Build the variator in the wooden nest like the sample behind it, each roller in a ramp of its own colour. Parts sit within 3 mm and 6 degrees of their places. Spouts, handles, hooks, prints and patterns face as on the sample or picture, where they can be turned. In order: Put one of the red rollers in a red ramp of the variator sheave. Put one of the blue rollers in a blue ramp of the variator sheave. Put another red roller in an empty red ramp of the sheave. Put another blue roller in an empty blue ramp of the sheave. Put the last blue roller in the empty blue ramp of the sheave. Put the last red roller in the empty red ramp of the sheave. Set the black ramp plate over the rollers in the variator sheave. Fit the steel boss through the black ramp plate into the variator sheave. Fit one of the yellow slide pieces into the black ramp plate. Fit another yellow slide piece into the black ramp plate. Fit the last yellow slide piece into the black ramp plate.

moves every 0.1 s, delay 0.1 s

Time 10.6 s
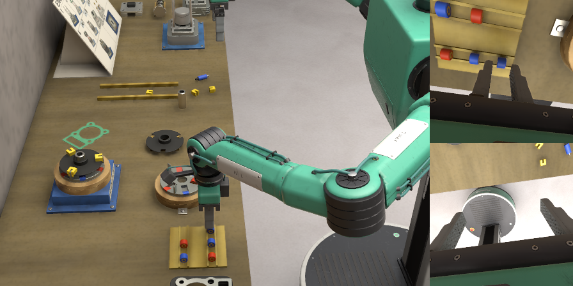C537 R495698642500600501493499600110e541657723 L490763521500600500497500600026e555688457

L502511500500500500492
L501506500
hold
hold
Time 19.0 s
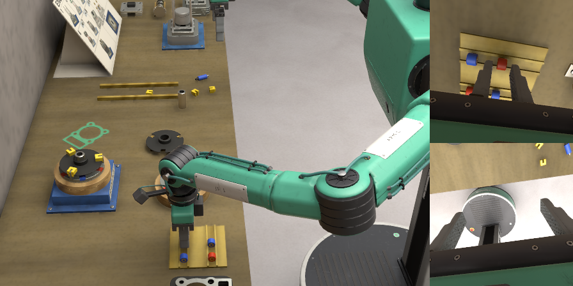C537 R495698642500600501493499600110e541656723 L476766510501600499497501600022e551690460

hold
hold
L501498500500500501492
hold
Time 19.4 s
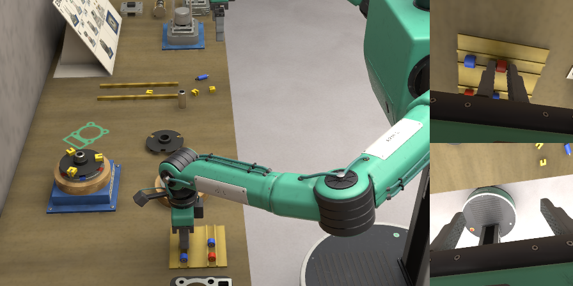C537 R495698642500600501493499600110e541656723 L476767510500600499497501600013e551690460

L501499500500500500500
hold
L501498500500500500496
L501491500
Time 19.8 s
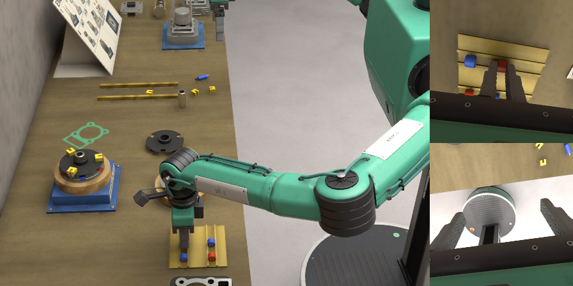C537 R495698642500600501493499600110e541656723 L476767510501600499497501600013e551690460

L501482501
L500469506500497500500
Re498501498 L499459513500494500500e493482506
L495461529500487500500e483482516
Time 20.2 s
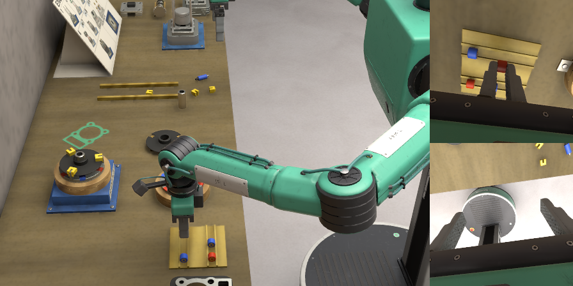C537 R495698642500600501493499600110e541656723 L475755512500600500492500600013e551685460

L492471545500480500500e476487525
L489485556500475500500e469495534
L488495561500473500500e468500540
L489500561500473500500e469501542
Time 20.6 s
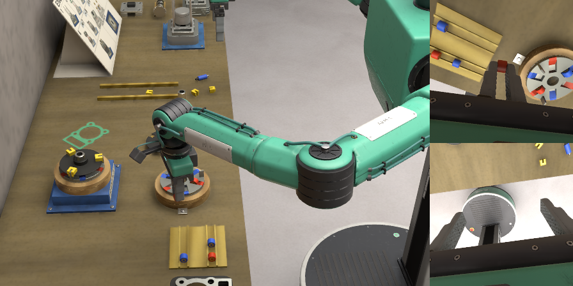C537 R495698642500600500493500600110e541656723 L470747535501600499459501591013e539681473

L491504556500474500500e473504542
L493506542501480501500
L496515527501487501500
L497514512501494501500
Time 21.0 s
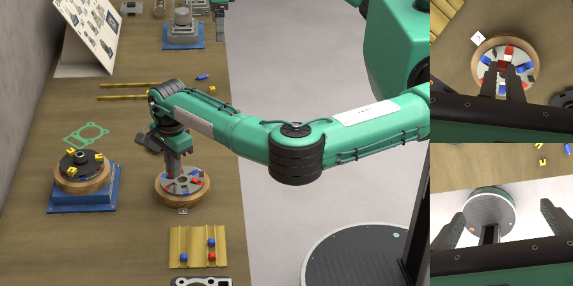C537 R495698643500600500493500600110e541657723 L467751554501600499434501575013e531683487

L500516503
L502509499500500500500
L502502499
hold
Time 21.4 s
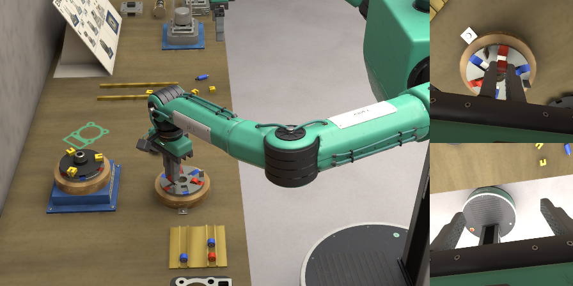C537 R495698643500600500493500600110e541657723 L467755555501600499432501574013e530686488

L501499500
hold
hold
L501499499
L501499498
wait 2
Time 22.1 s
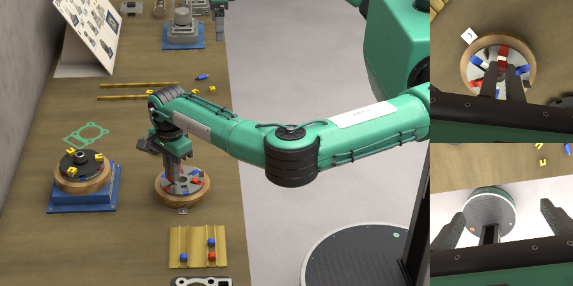C537 R495698642500600500493500600110e541657723 L467756554501600499432501574013e530686488

hold
L502500500
L502502501500501500500
L502503501
L501504500
L501505500
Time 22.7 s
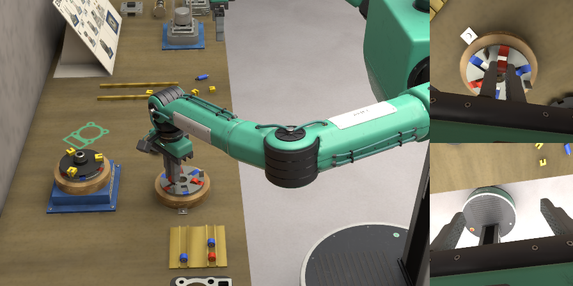C537 R495698643500600500493500600110e541657723 L467757555501600499433501574013e530687488

L501505500
L501504499500500501500
L501504499
L501505499
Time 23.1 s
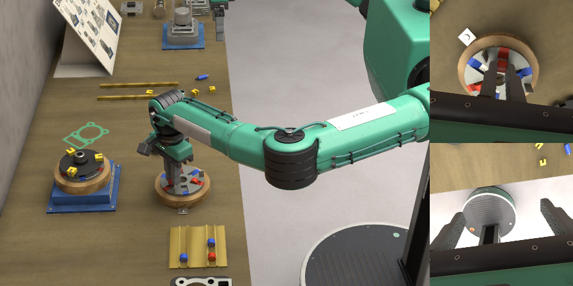C537 R495698643500600500493500600110e541657723 L467759555500600499433501574013e530688488

hold
L501501500
hold
hold
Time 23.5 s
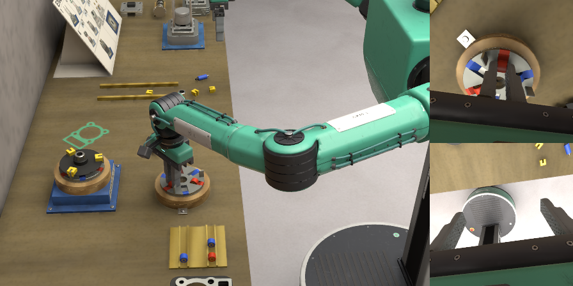C537 R495698642500600500493500600110e541657723 L467761555500600499433501574013e530689488

L502499500501500500510
L502499500501500500504
hold
L501498500
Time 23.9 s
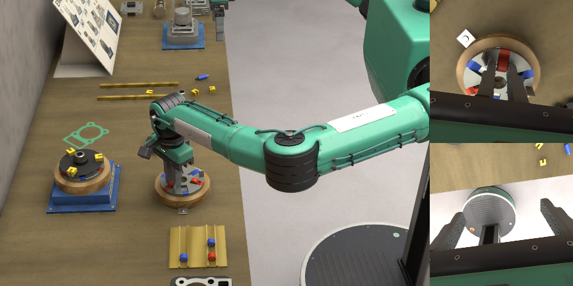C537 R495698642500600500493500600110e541657723 L467761555500600500433500574017e531689488

L501493499
L501486499
L501479499
L502475497500502500500
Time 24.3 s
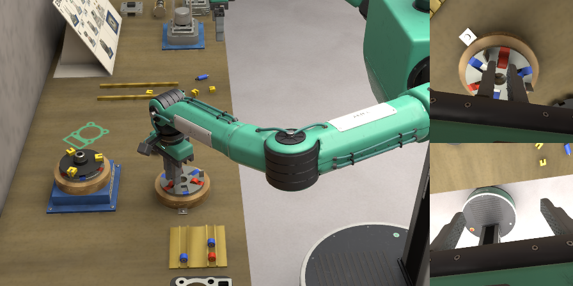C537 R495698642500600500493500600110e541657723 L467756555500600500433500574017e531687487

L507478487500506500500
L514485475500511500509e512489479
L521491461500516500500
L525495452500521500500
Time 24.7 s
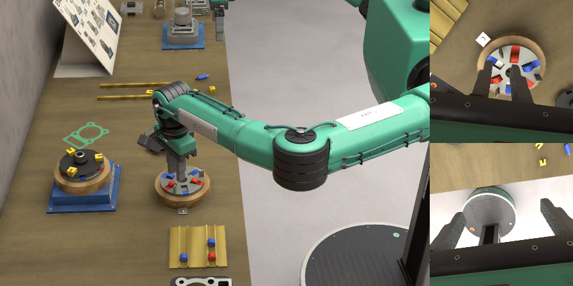C537 R495698643500600500493500600110e541657723 L472749545500600500446500584026e537682477

L528498448500523500500
L528500448500523500500
L528504448499523500500e535502464
L526509451499522500500e534502470
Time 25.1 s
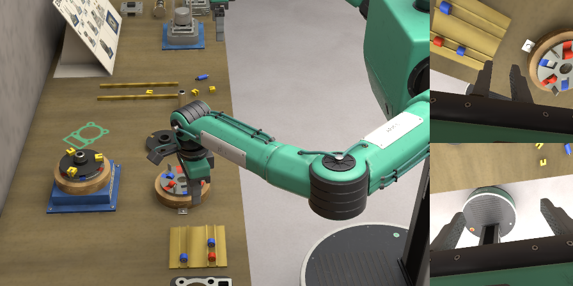C537 R495698642500600500493500600110e541656723 L484749522500600500478500597026e552683459

L521519463500517499500e525506479
L514527476500511499500
L506523488499506500500
L503518496499502500500
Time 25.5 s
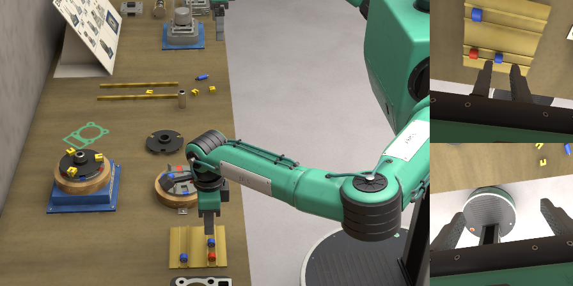C537 R495698642500600501493499600110e541657723 L490759510500600500496500600026e561686452

L501508500
hold
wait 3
L501498501
hold
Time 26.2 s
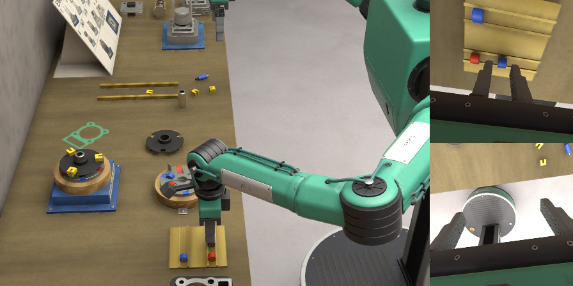C537 R495698642500600501493499600110e541657723 L490761510500600500496500600026e561687452

hold
hold
L501506501
L501513502500501500500
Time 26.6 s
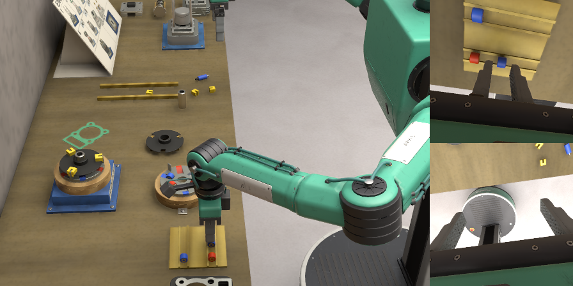C537 R495698642500600501493499600110e541657723 L490762510500600500496500600026e561688452

L502514501
L502510500500500500492
L501505500
hold
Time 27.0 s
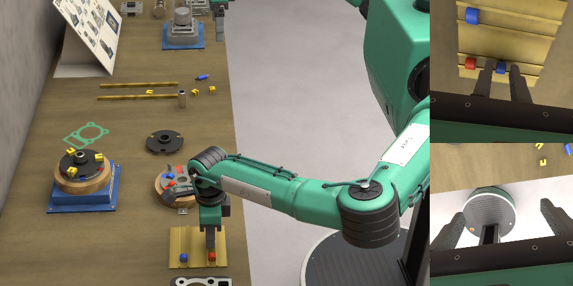C537 R495698642500600501493499600110e541657723 L490767510500600500497500600018e560690453

hold
L501499500500500500492
hold
hold
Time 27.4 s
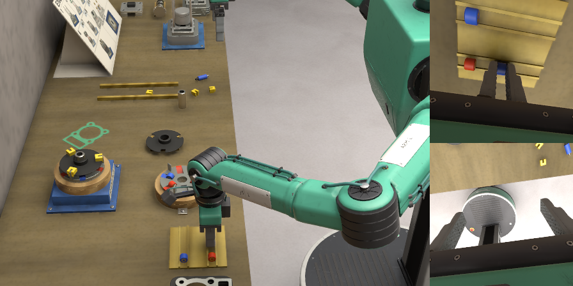C537 R495698642500600501493499600110e541657723 L490767510500600500497500600013e560690453

hold
L501498500500500500496
L501492500
L500484501
L500471505500498501500e498488501
Re499500499 L499461512500496500500e494483504
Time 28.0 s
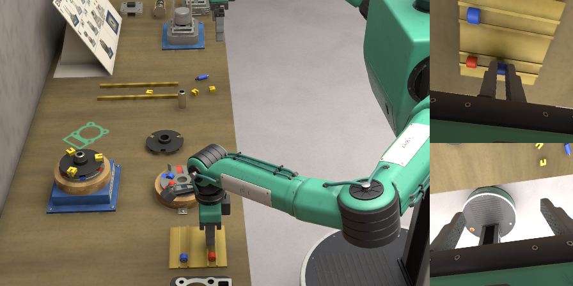C537 R495698642500600501493499600110e541657723 L490763511500600500497500600013e560687452

L495461526500491500500e483484513
Re499500499 L492470540500485500500e475489523
L488482552500481500500e466494530
L487493558500479500500e462500537
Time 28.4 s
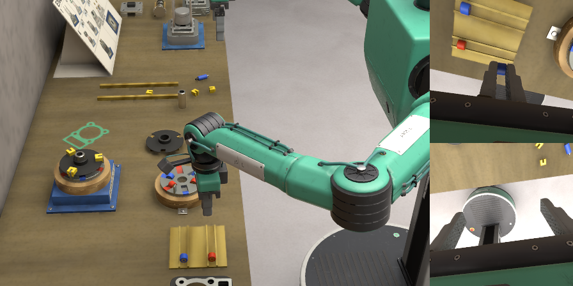C537 R495698642500600501493499600110e541656723 L487748524500600500480500598013e551682460

L487497562501478500500e462499541
L488500560501478500500e465499543
L488501557500478500500
L489503553500480501500
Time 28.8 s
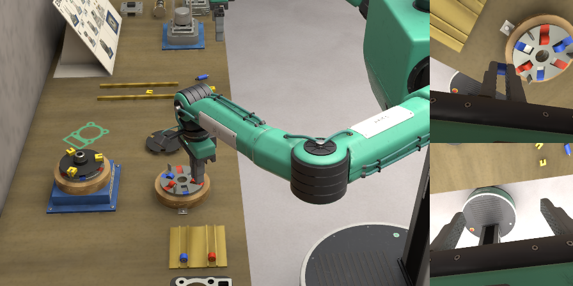C537 R495698642500600501493499600110e541656723 L481748549501600500449501586013e536681479

L492509540501485501500
L495514524501491501500
L498516510
L500514502500499500500
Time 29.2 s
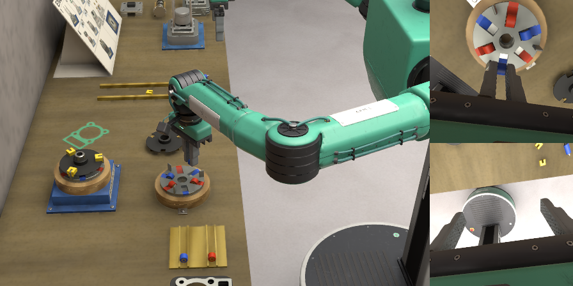C537 R495698643500600500493500600110e541656723 L478752565500600500433500575013e530685489

L501508499
hold
hold
hold
hold
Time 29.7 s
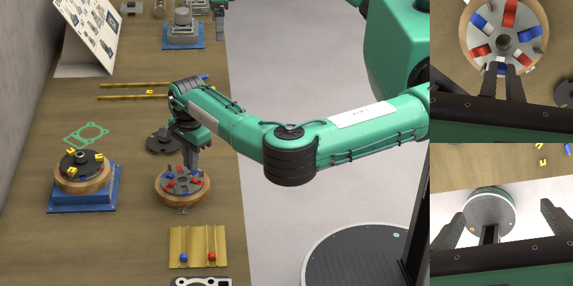C537 R495698643500600500493500600110e541656723 L478755565500600500433501574013e530686489

hold
L502499498
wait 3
L501500499
L501502499
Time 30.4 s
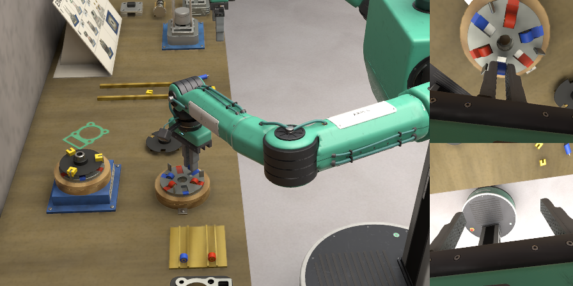C537 R495698643500600500493500600110e541656723 L478755565500600500433501574013e530686489

L501505499
L501505500
L501505500
L501505500
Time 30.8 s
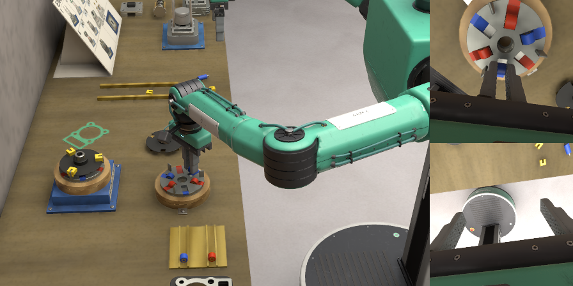C537 R495698643500600500493500600110e541656723 L478758565501600500433501574013e530688489

L501505499e499501502
L500504499
L500503499
L501502500
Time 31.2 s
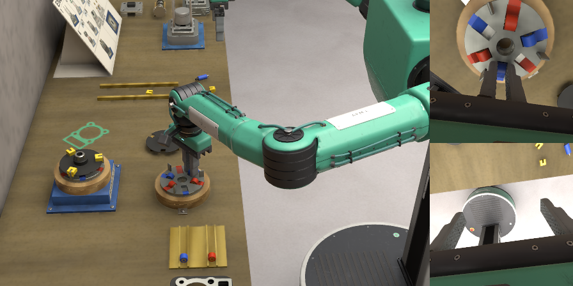C537 R495698642500600500493500600110e541656723 L478760565500600500433501574013e530688489

hold
hold
L502499499500500500510
L501499499500500500504
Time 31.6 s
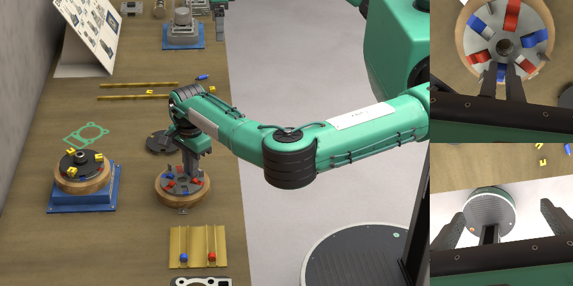C537 R495698643500600500493500600110e541656723 L478760565500600500433501574013e530688489

hold
hold
hold
L501494500
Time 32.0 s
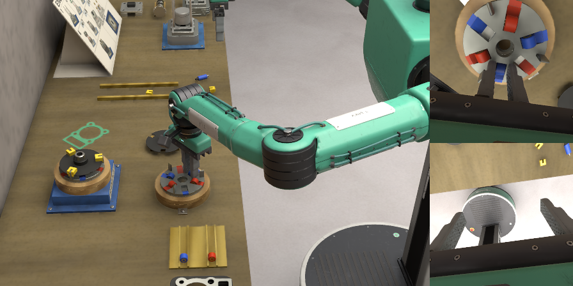C537 R495698643500600500493500600110e541656723 L478760565501600500433501574017e530688489

L501487500
L501480499
L502475496
L501477486501504500500
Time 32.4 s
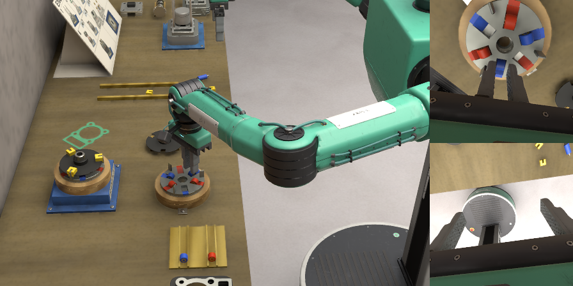C537 R495698643500600500493500600110e541656723 L478754564500600499433501574017e530685488

L500484472501509500509e510490482
L499490456500513500500
L499495445500516500500
L498498440500518500500
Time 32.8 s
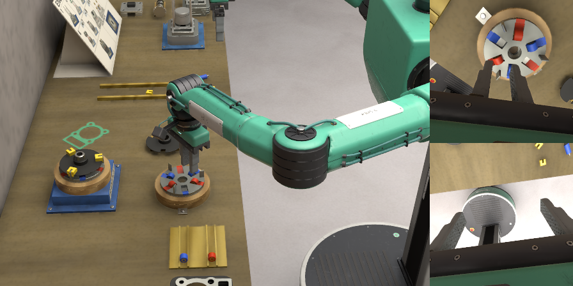C537 R495698643500600500493500600110e541657723 L477748550500600500445500583026e537682476

L498499439500519500500
L498499438499519500500e525499471
L499500439499518500500e524499474
L498502440500518500500e523501477
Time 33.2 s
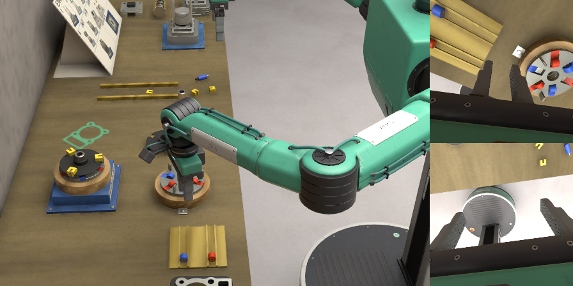C537 R495698642500600500493499600110e541657723 L476749524500600500470500595026e549683463

L498507442500518500500
L499517453499515500500
L499526467499510501500
L500526482499505500500
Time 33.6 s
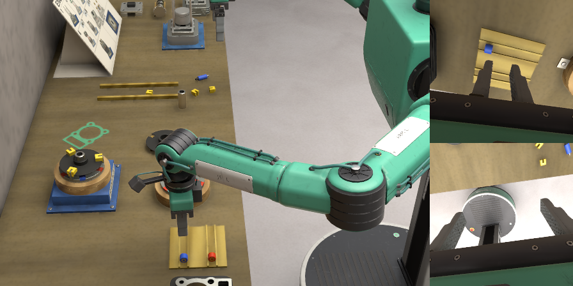C537 R495698642500600501493499600110e541657723 L475754501501600500493500600026e556686456

L501519493500502500500
L501510500
hold
hold
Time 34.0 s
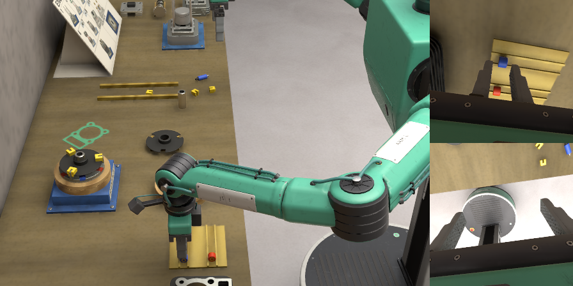C537 R495698642500600501493499600110e541657723 L475761498501600500497500600026e556689456

hold
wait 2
L501499502
hold
hold
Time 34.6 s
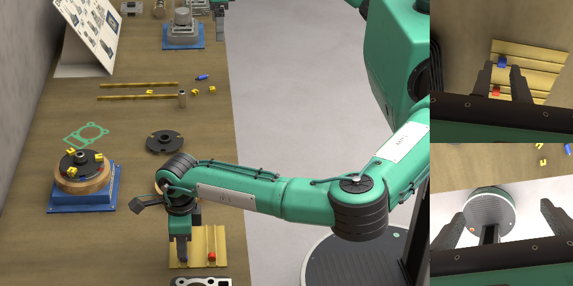C537 R495698642500600501493499600110e541657723 L475761499500600500496500600026e556689456

hold
L501506501
L501512501499501500500
L501513501
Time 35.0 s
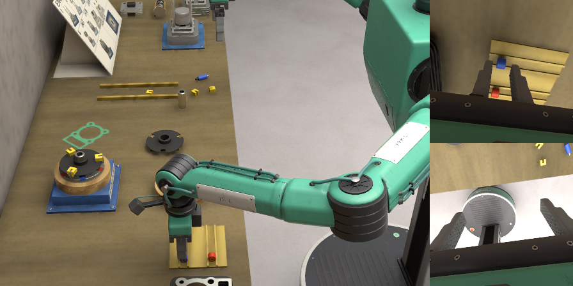C537 R495698642500600501493499600110e541657723 L475764499501600500497500600026e556690456

L501510500500500500492
hold
Le498499502
L501499501
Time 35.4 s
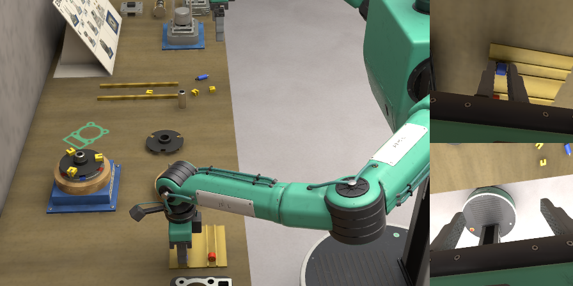C537 R495698642500600501493499600110e541656723 L475767499501600500497500600018e555691456

L501500501500500501492
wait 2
R501499500
L501498500500500500496
L501491500
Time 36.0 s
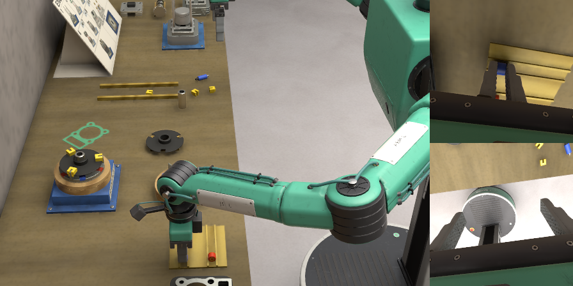C537 R495698642500600501493499600110e541656723 L475767499500600500497500600013e556691456

L501481501500501500500
L501467507500505500500
Re499501499 L501457514500511500500e494482504
L500461529500521500500e488484510
